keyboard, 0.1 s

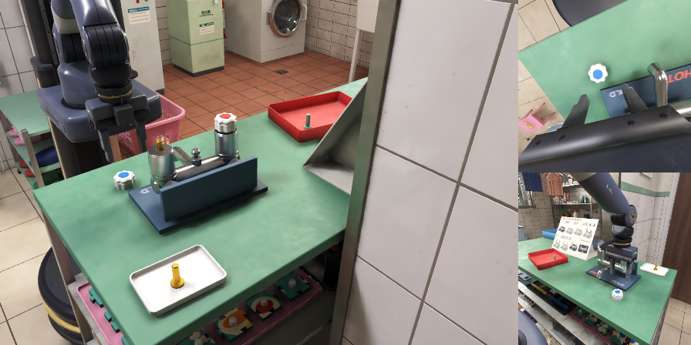R -279 454 800, 1 100 0, 82 -1 58, 62. Base. Camera 552, 0 54 84, 100 -1 0

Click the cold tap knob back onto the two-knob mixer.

> a5 f11 w4
